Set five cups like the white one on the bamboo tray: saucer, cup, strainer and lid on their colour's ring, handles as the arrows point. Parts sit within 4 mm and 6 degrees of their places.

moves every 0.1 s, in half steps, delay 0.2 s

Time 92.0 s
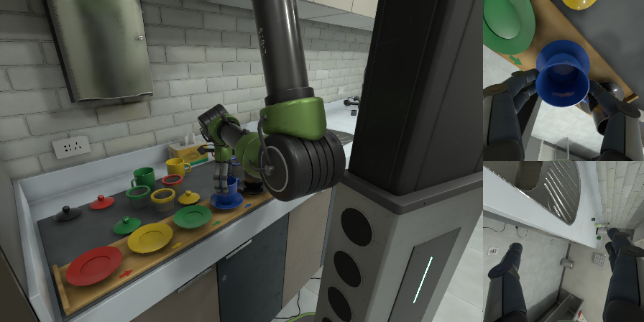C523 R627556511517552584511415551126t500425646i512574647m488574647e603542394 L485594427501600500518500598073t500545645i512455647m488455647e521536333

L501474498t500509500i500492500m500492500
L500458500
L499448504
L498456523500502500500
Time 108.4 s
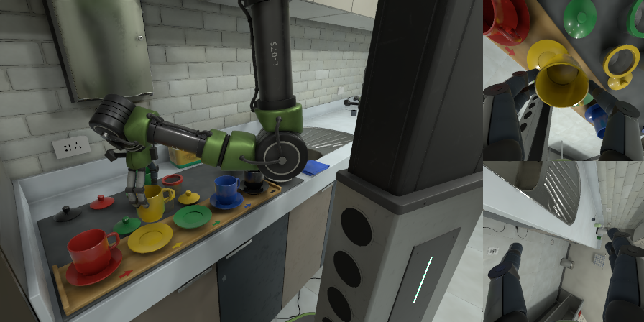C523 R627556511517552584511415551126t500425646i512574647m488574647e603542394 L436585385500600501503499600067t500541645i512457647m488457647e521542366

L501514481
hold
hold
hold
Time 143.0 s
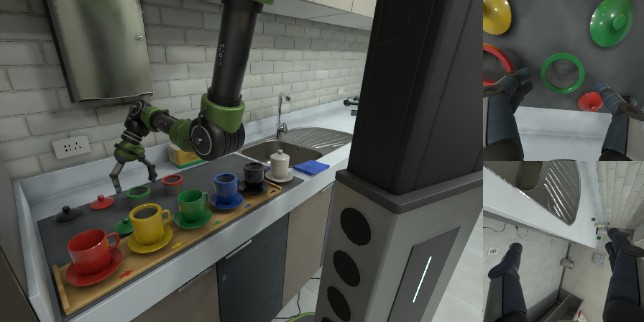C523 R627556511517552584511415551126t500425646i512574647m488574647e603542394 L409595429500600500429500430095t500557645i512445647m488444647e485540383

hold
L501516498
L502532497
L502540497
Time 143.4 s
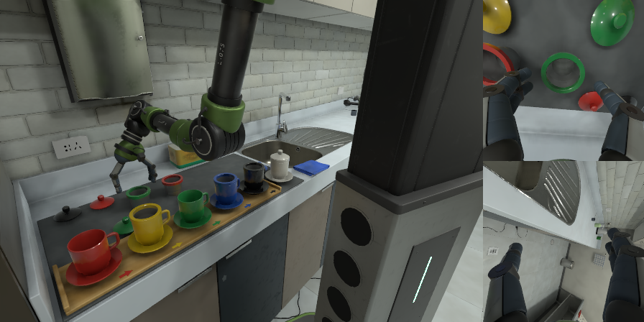C523 R627556511517552584511415551126t500425646i512574647m488574647e603542394 L408595429500600500429500430095t500557645i512445647m488444647e485540383

L502536497t500495500i500504500m500503500
L501522498t500487500i500512500m500511500
L501510498m500511500
Lt500488500i500512500m500511500
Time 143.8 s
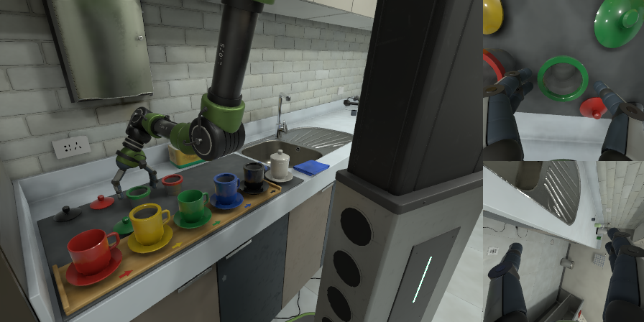C523 R627556511517552584511415551126t500425646i512574647m488574647e603542394 L409601429500600500429500430091t500555645i512446647m488446647e485540383

Lt500494500i500511500m500511500
Lt500497500i500502500m500501500
Lt500491500i500505500m500504500
Lt500484498i500509499m500508499
L501496498t500484498i500511499m500510499
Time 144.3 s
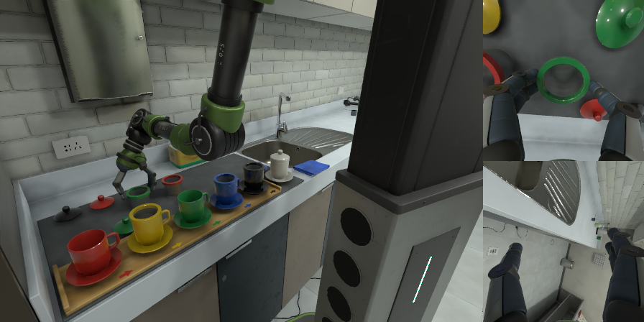C523 R627556511517552584511415551126t500425646i512574647m488574647e603542394 L409602429500600500429500430073t500546645i512456647m488455647e485540383

L502488497t500484498i500513499m500512499
L506474495i500514499
L522448487500502500500
L544424478500504500500
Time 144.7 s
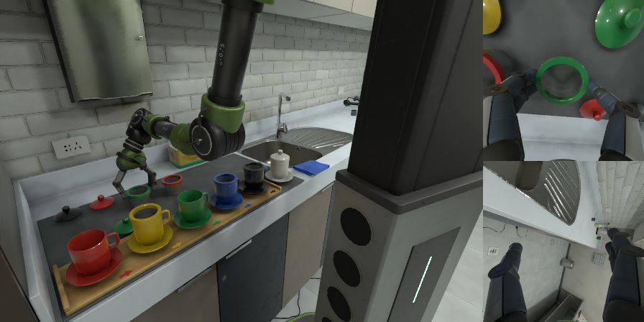C523 R627556511517552584511415551126t500425646i512574647m488574647e603542394 L409601428500600500429500430071t500543645i512455647m488455647e485540383

L576404462500508500500
L600394449500510500500
L618394438500512500500
L626402434500512500500
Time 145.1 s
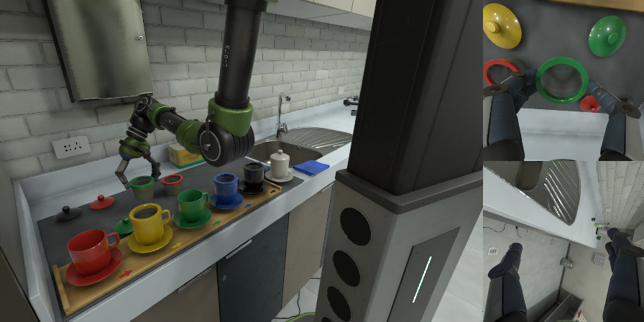C523 R627556511517552584511415551126t500425646i512574647m488574647e603542394 L417589425500600500427500432071t500543645i512455647m488455647e490541379

L634420430498512499500
L637440430500512497500
L634468430500512497500
L622492436500512497500
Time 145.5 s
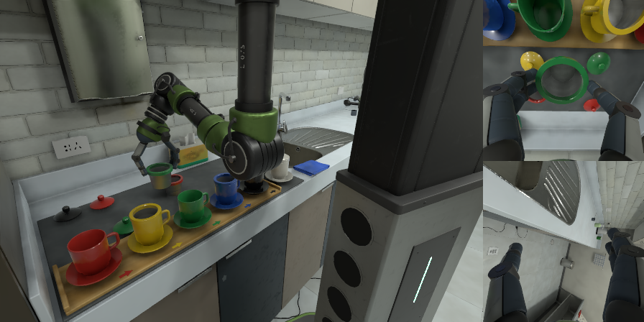C523 R627556511517552584511415551126t500425646i512574647m488574647e603542394 L441572413499600500422499437071t500543645i512455647m488455647e508543361

L595512449498510499500
L565522463
L535518479
L514510491501502498500
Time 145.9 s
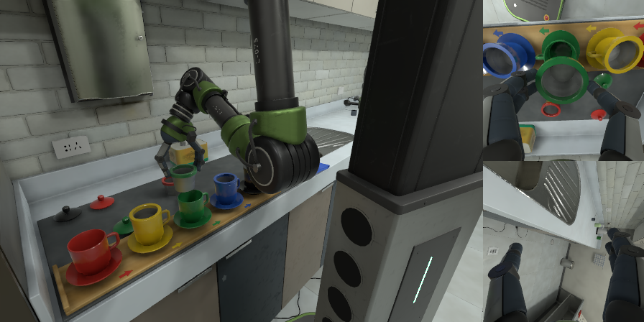C523 R627556511517552584511415551126t500425646i512574647m488574647e603542394 L457572404499600500419499442071t500543645i512455647m488455647e517541347

hold
hold
L501500498
hold
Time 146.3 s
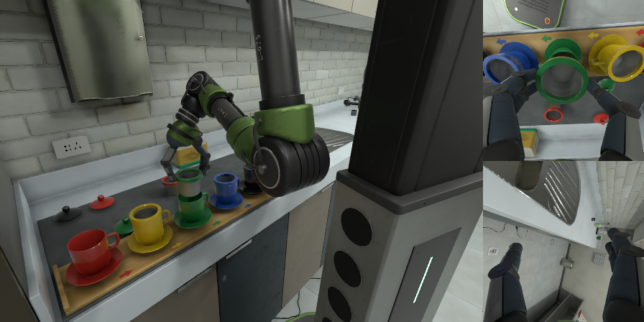C523 R627556511517552584511415551126t500425646i512574647m488574647e603542394 L460573403500600500418500443071t500543645i512455647m488455647e519539342

L500510497
L500528497498500499500
L498550496
L500566497
L500566497
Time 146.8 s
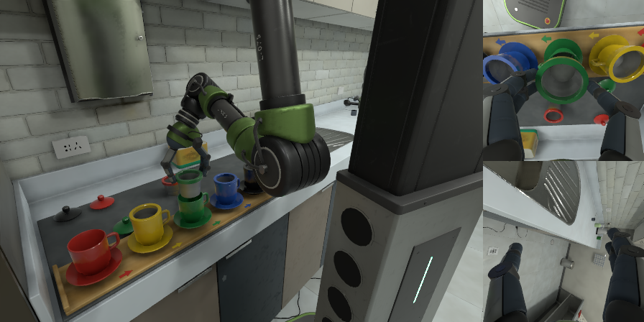C523 R627556511517552584511415551126t500425646i512574647m488574647e603542394 L460576403500600500418500443071t500543645i512455647m488455647e519539342

L501558498
L500542500t500493500i500507500m500506500
L501524498t500501500i500500501m500500501
L501512498t500501500i500498500m500498500
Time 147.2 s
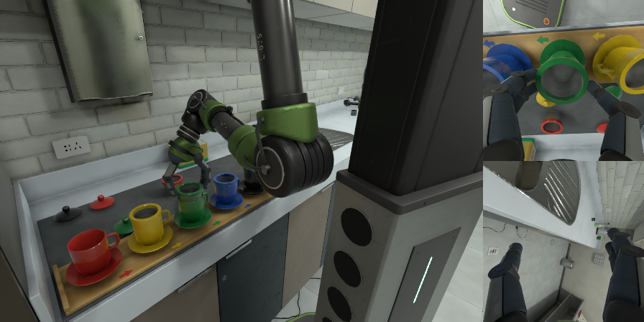C523 R627556511517552584511415551126t500425646i512574647m488574647e603542394 L460586402501600499418500443071t500543645i512455647m488455647e520538341

Lt500502500i500497500m500497500
L498500499t500503500i500496500m500496500
L498496499t500509500i500493500m500493500
L500490500t500510500i500492500m500492500
